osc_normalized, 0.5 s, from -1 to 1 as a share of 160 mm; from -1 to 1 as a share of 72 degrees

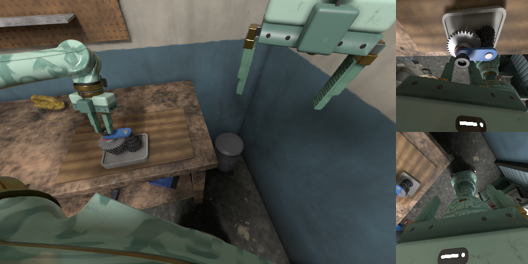R 346 -38 399, 0 0 -100, 0 -100 0, 110. L 315 423 166, -33 -6 -94, 21 -98 -1, 32. Base. Camera 120 24 543, 59 20 -78, 32 -95 0

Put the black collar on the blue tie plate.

[0.000, 0.000, 0.000, 0.000, 0.000, 0.000, -1.00, 0.001, 0.000, -0.059, 0.000, 0.000, 0.000, 0.67, 0.000, 0.000, 0.000]
